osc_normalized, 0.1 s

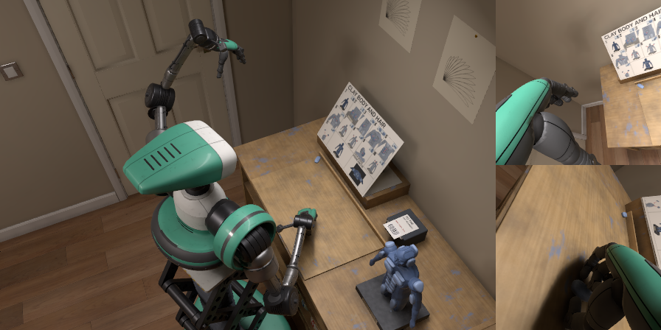R 424 -88 5, 21 -16 -97, 62 78 0, 16, tips 17 24 106, 17 68 107, 6 43 74, -10 40 66, -21 39 59. L 431 306 629, 0 0 -100, -100 0 0, 96, tips 15 12 123, 21 -106 124, 4 -106 125, -13 -107 122, -28 -104 102. Base. Camera -402 -818 1633, 41 54 -74, 73 -67 -9

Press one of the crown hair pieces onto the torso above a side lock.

[0.000, 0.000, 0.012, 0.000, 0.000, 0.000, 0.79, 0.000, 0.000, 0.000, 0.000, 0.000, 0.000, 0.000, 0.000, 0.000, 0.000, 0.000, 0.000, 0.000, 0.000, 0.000, 0.000, 0.000, 0.000, 0.000, 0.000, 0.000, -1.00, 0.000, 0.000, 0.000, 0.000, 0.000, 0.000, 0.000, 0.000, 0.000, 0.000, 0.000, 0.000, 0.000, 0.000, 0.000, 0.000, 0.000, 0.000]
